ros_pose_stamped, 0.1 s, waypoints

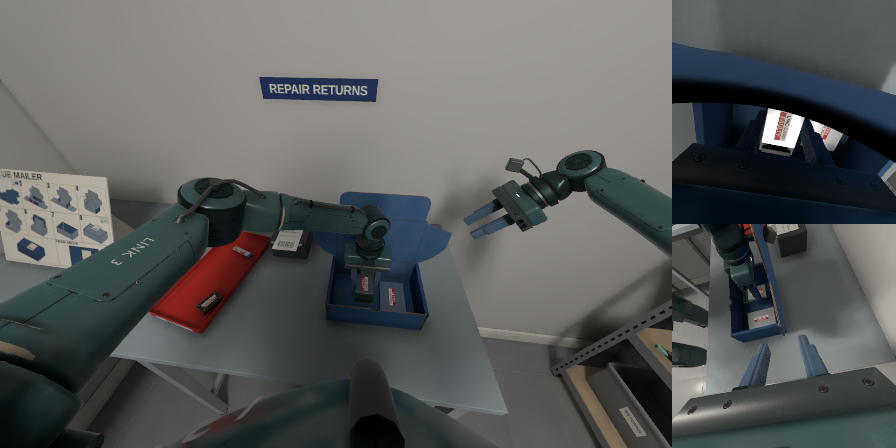R 561 -272 224, 1 67 -75, 100 -1 0, 40. L 491 -25 62, 0 -1 -100, 0 -100 1, 47. Base. Head 7 40. Camera 114 10 579, 76 9 -65, 12 -99 0
right_pose: {position: {x: 0.5612, y: -0.2719, z: 0.2235}, orientation: {x: -0.664, y: -0.657, z: -0.254, w: 0.250}}
right_gripper: {position: 0.0404}
left_pose: {position: {x: 0.4909, y: -0.0248, z: 0.0617}, orientation: {x: 1.000, y: 0.002, z: 0.000, w: 0.003}}
left_gripper: {position: 0.0474}
base: {forward: 0.0000, left: 0.0000, turn_left: 0.000}
head: {pan: 0.119, tilt: 0.701}

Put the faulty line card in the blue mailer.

right_pose: {position: {x: 0.5617, y: -0.2718, z: 0.2235}, orientation: {x: -0.664, y: -0.657, z: -0.255, w: 0.250}}
left_pose: {position: {x: 0.4891, y: -0.0244, z: 0.0203}, orientation: {x: 1.000, y: 0.004, z: 0.004, w: 0.007}}
left_gripper: {position: 0.0438}
base: {forward: 0.0003, left: 0.0002, turn_left: 0.000}
head: {pan: 0.111, tilt: 0.689}
